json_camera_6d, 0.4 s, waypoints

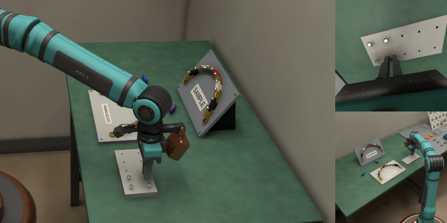R -59 171 1566, -9 84 54, -22 -54 81, 10. Camera 1027, 9 -84 -54
{"arm": {"position": [-0.059, 0.171, 1.566], "rotation": [-0.972, 0.045, -0.230, -0.217, -0.544, 0.810], "gripper": 0.010}}

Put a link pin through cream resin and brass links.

{"arm": {"position": [-0.057, 0.121, 1.562], "rotation": [-0.971, 0.047, -0.236, -0.223, -0.543, 0.810], "gripper": 0.000}}
